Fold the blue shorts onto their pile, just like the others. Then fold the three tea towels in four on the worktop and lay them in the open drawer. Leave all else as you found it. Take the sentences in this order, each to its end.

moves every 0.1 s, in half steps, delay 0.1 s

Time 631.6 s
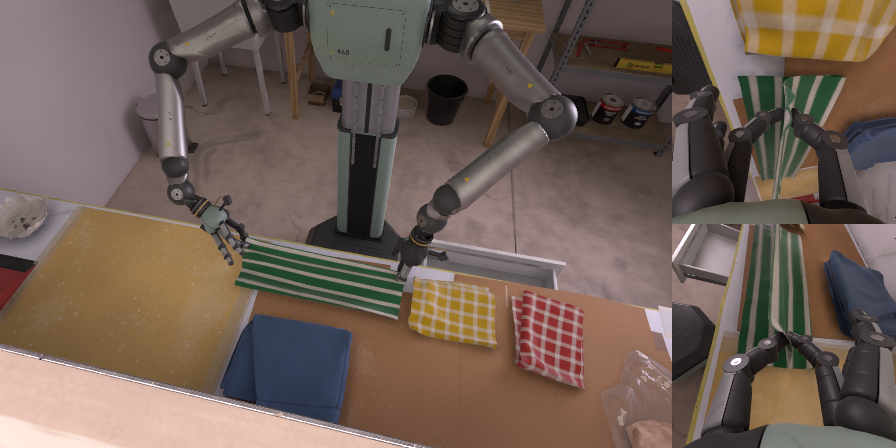C553 R434756426576552462483459410000t500495644i523578645m500507648r477587641e388660511 L548762403476596487479481404000t500510646i523422645m500494648r477422645e622647436

R493490462 L496492478496500501500
R491496455e521508458 L495496476
R490500451e526512453 L495498474
R490502451e528518454 L495498476
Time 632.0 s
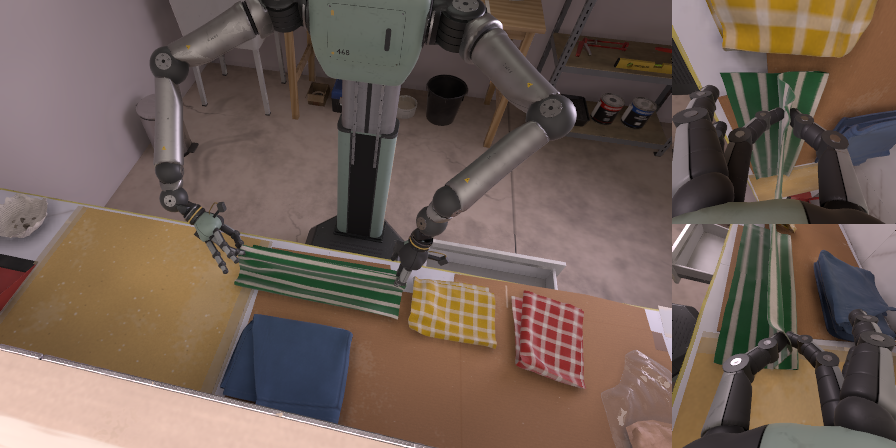C553 R433754417577552462483459410000t500495644i523578645m500507648r477587641e390660505 L546760397475596485479479404000t500510646i523422645m500494648r477422645e620647435

R493506462e526520467 L497500484
R497506482e519514478 L500500494
R501508504 L504502507502500499500
R503512518498502501500 L505508517
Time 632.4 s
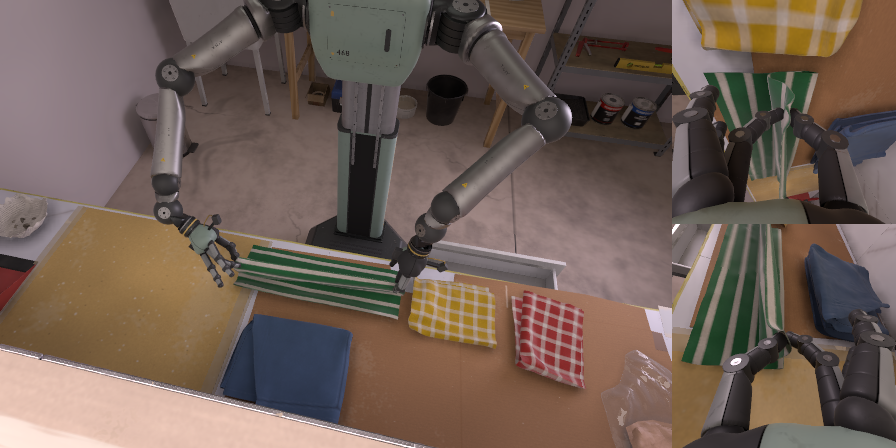C553 R431756408577552462483460410000t500495644i523578645m500507648r477587641e395664498 L545760393475596485479479404000t500510646i523422645m500494648r477422645e618647434

R507518529 L508514527504500499500
R507522538 L509520531
R510524541 L510522533504500499500
R510526541 L510522535e498508501
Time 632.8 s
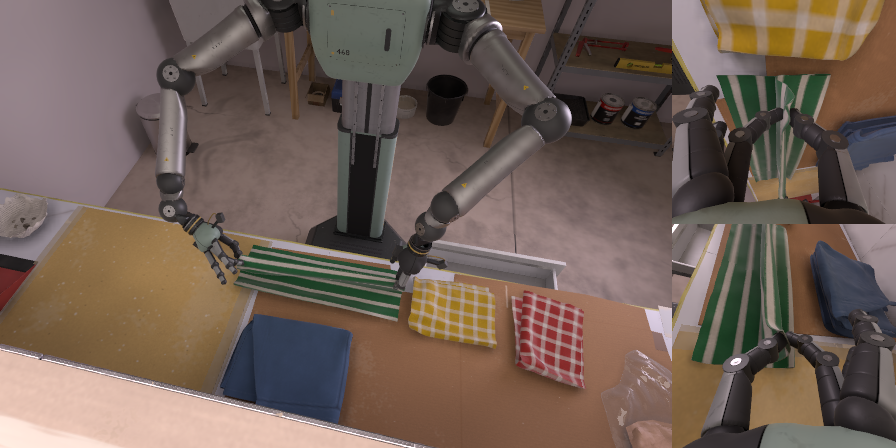C553 R432759414576551461482459411000t500495644i523578645m500507648r477587641e394665501 L546763398475596487479482404000t500510646i523422645m500494648r477422645e618649435

R509524539 L508520529504500499500
R509522537 L507518525504500499500
R508522533 L509516522506500498500
R505522530 L508514521506500498500
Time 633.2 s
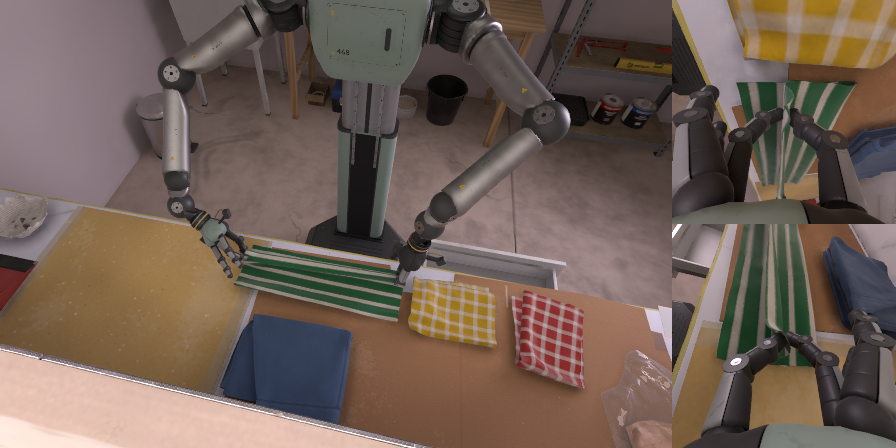C553 R434765422576552461482459411000t500495644i523578645m500507648r477587641e393667505 L548768404476597490479485404000t500510646i523422645m500494648r477422645e619650435

R507520529 L505514517508500498500
R505518526 L505512515
R504516522 L505508511504500501500
R505512517 L507506508504498501500
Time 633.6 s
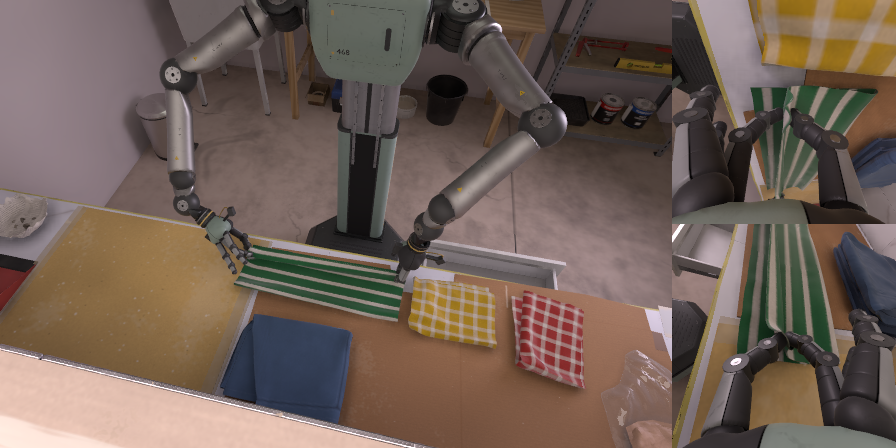C553 R435771428576551461482459411000t500495644i523578645m500507648r477587641e393670508 L549772408478597495478490403000t500510646i523422645m500493648r477422645e618652435

R505510515 L504504507504498499500
R503506512 L504504507
R502504508 L503502503502500499500
hold
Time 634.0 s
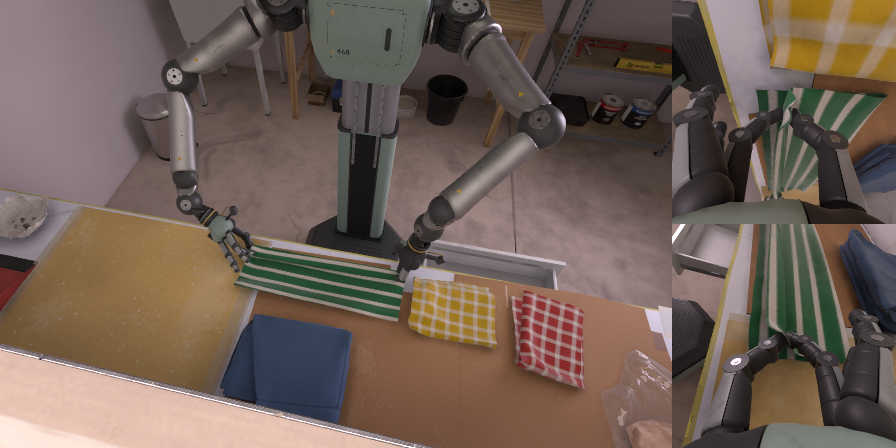C553 R436773431576551461482459411000t500495644i523578645m500507648r477587641e393671509 L549773409478597497479492403000t500510646i523422645m500493648r477422645e617653435

hold
hold
hold
R501498510 L504498505498500501500
R503498518 L503500510
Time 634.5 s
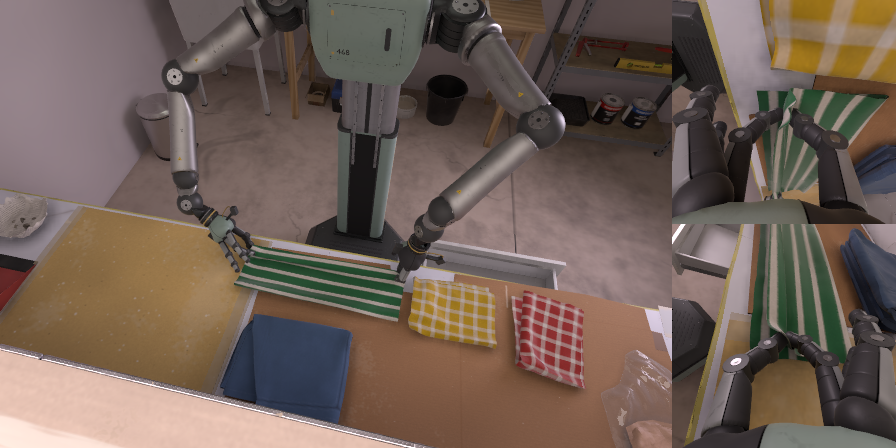C553 R436773431576551461482459411000t500495644i523578645m500507648r477587641e393671509 L549773409478598497479493403000t500510646i523422645m500493648r477422645e617653435

R504498522 L504500513496500501500
R504498522 L506498513
R506498519 L505498511498500501500
R505498517 L503500510498500501500
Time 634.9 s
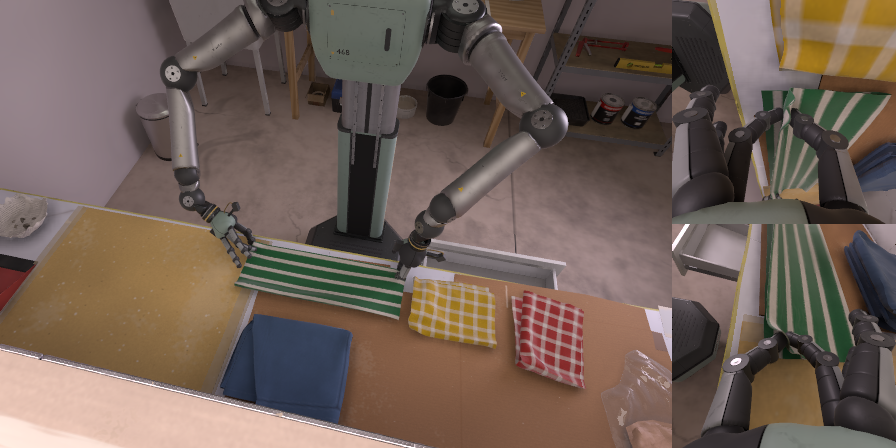C553 R437774436576552461482459411000t500495644i523578645m500507648r477587641e391670512 L550773412477597495479490403000t500510646i523422645m500493648r477422645e619653436

L502500506498500501500
hold
R499498502 L502498501
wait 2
R501498502
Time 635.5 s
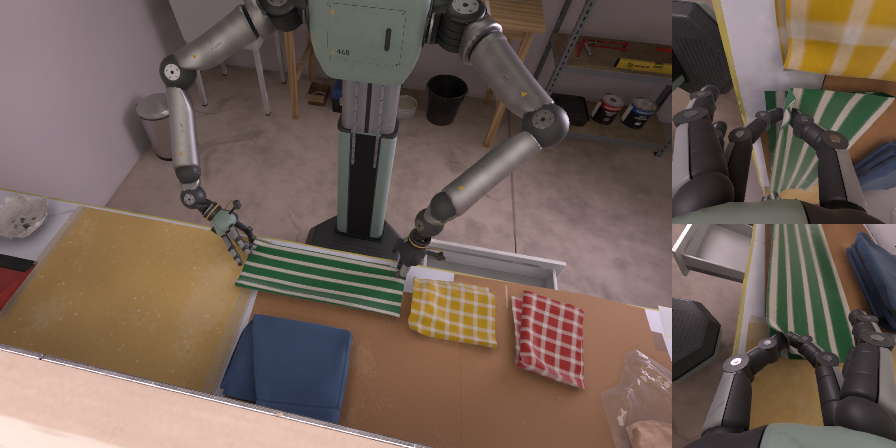C553 R437774437576551461482459411000t500495644i523578645m500507648r477587641e391670513 L550773412477597495479490403000t500510646i523422645m500493648r477422645e620653437

Re502498491
hold
R501498502t500519489i500502499m500465477r500504497 Lt500476487i500498499m500535477r500498499
R501498504t500505495i500511494m500483488 L503498503498500501500t500490493i500489494m500517489r500489495
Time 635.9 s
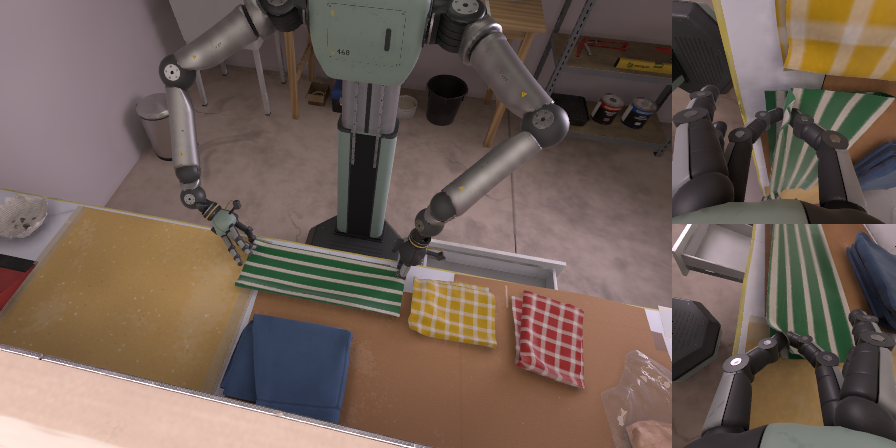C553 R437774437576552461482459411000t500495644i523578645m500507648r477587641e391670512 L550773412477597495479490403000t500510646i523422645m500493648r477421645e620653437

R502498506t500488500i500517490m500506497r500511492 L504498505t500506498i500483490m500494497r500485491
R500498508t500484501i500517489m500514499 L504498507498500501500t500512499i500483489m500486499r500483489
R501496510t500481502i500515489m500515499 L504498507t500514500i500485489m500483500r500487491
R503496510t500488501m500511500r500504497 L502498508498500501500t500510501i500490492m500488501r500489492
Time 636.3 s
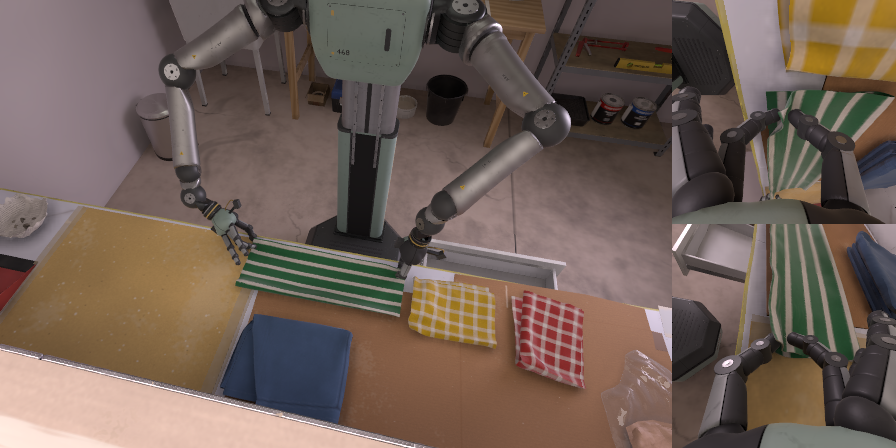C553 R437774438576552461482459411012t500485644i523595635m500514646r477595636e391669513 L550773413477597493479488403013t500516644i523405635m500486646r477405635e621653437

R502498508t500495500i500506495m500504500r500504497 L502498508t500504500m500495500
R504498507r500504496 L502498508496500501500
R504496507 L502498508m500501500
R502498508r500504496
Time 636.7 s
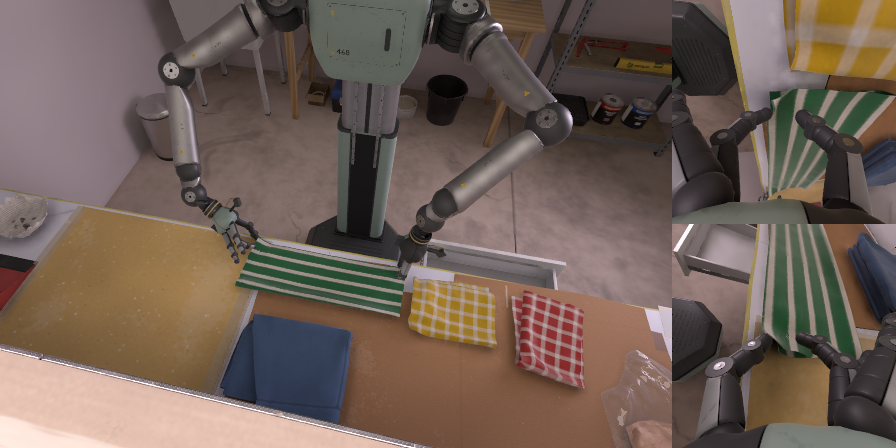C553 R437773439576552461482459411027t500477645i523602629m500521646r477598633e390669514 L551773414477597491479486403027t500523645i523398629m500478646r477398629e622653438

Rr500507494
hold
Rr500504496 L501498502
hold
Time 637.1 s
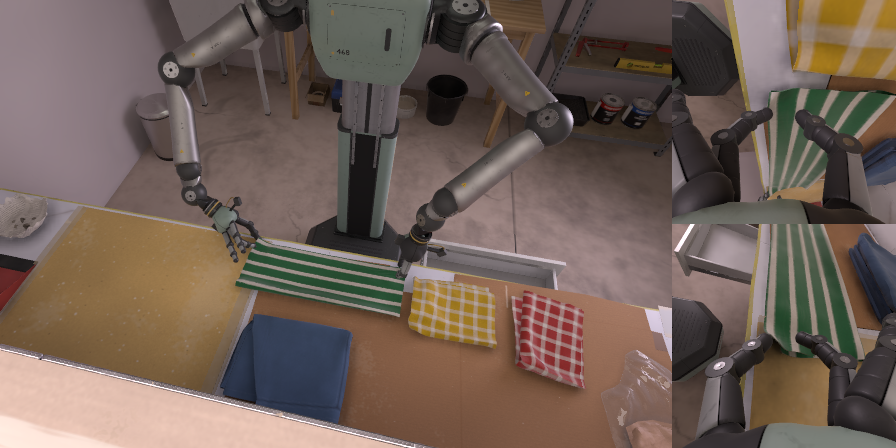C553 R437774440576552461482459411026t500477645i523602629m500521646r477602630e390669514 L551773415477597491479486403026t500523645i523398629m500479646r477398629e623653438

hold
Rr500501499
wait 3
R497492503 L503494503498500501500
R492488507501500502500 L504486505
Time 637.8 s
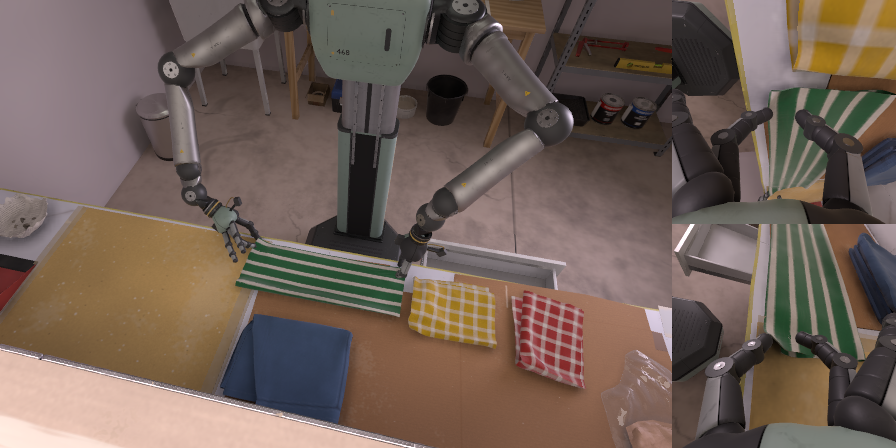C553 R437774440576552461482459411026t500477645i523602629m500521646r477603629e390669514 L551773415476597491479486403026t500523645i523398629m500479646r477398629e623653438

R487484512 L505482509498500501500
R486482517501502502500 L507480510496500501500
R486482515501502502500 L508478512
R485482513501500502500 L508478512498500501500
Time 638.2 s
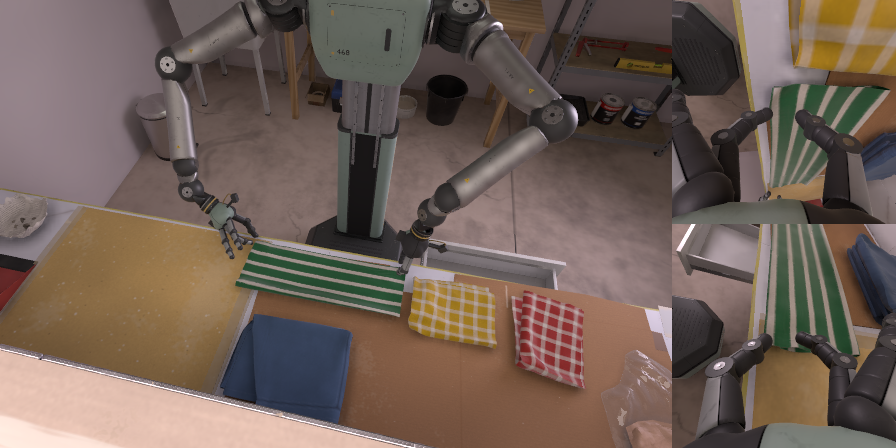C553 R434770442575553460482459411026t500477645i523602629m500521646r477603629e387665518 L552769416476596489479484404026t500523645i523398629m500479646r477398629e627651440

R487484512501500502500 L505482511498500501500
R490486509 L504486507
R495492506501500502500 L504490505
L503496503
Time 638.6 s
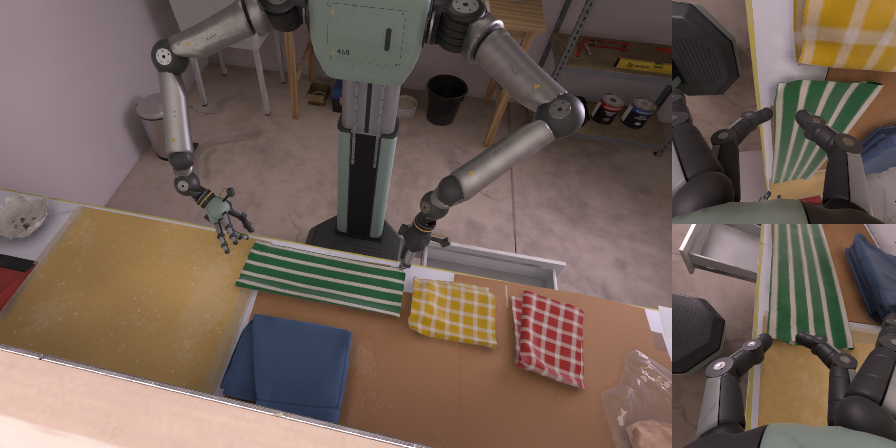C553 R431768444575554461482459411026t500477645i523602629m500521646r477603629e386662520 L553766418476596488479483404026t500523645i523398629m500479646r477398629e628650441

hold
hold
R502494501499498502500t500498500m500502500 L500494500499504498500t500502500m500498500
R503490503500498506500t500494500m500506500 L498490499499506498500t500506500m500494500e489490491
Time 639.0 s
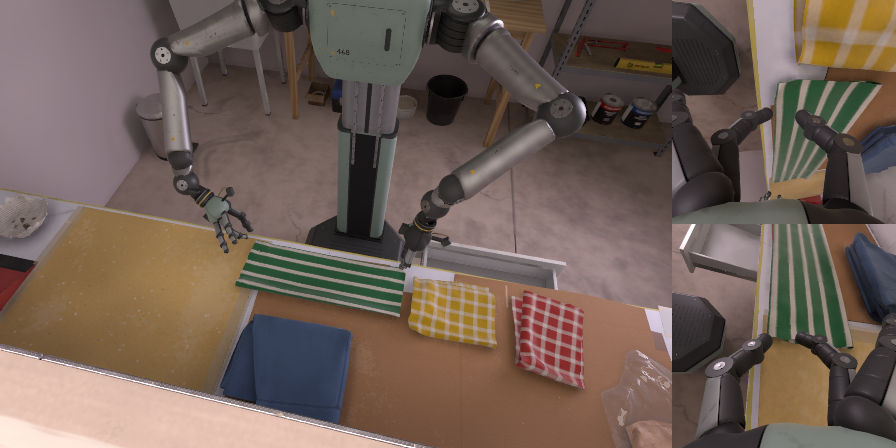C553 R431767444574555461483459410027t500477645i523602629m500521646r477603629e386661520 L553765418476596488478483404026t500523645i523398629m500479646r477398629e629649441

R502486501501496510500t500493500m500507500 L496484499501510498500t500507500m500493500e486482487
R502482501500494515500t500495500m500505500 L495478497503512497500e486480487
R505480503501492518500 L494474495505516496500e481482487
R507478502502492520500 L491472492505518494500e479484485
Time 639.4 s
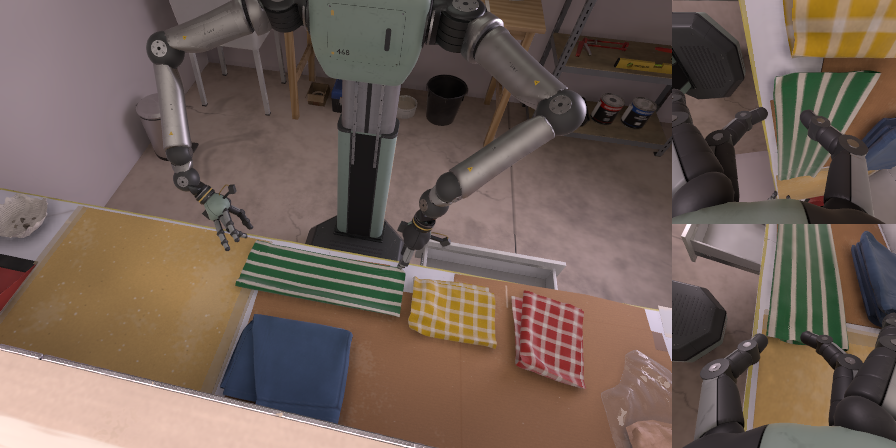C553 R431765444570561463490458410039t500471645i523602629m500528647r477603629e384658520 L552762417477597491471485406039t500529645i523398629m500473646r477398629e627646439

R511474501500490523500 L487468491505522494500e472478481
R513470500502488527500 L483466491507524494500e467472479
R515470500502488529500e496464487 L482464489506524492500e460476478
R514470498502486529500 L482466489506526492500e456476478
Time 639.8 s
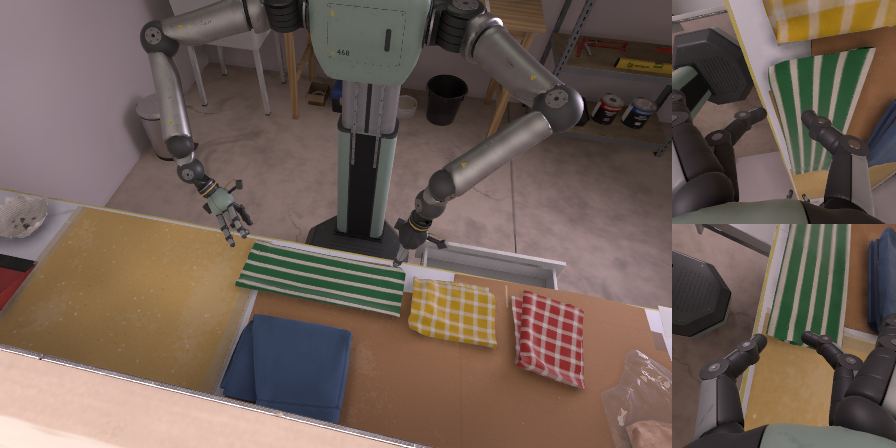C553 R433759444560573469504458409040t500471645i523602629m500528647r477603629e383651521 L548755415481598499454491411040t500530645i523398629m500472646r477398629e622641435

R516470497502486529500 L478470488507528494500e449478475
R518472499503486530500 L477472486506528492500
R520474496500484527500 L477474486504526493500
R522476496495482526500 L475478486503526495500
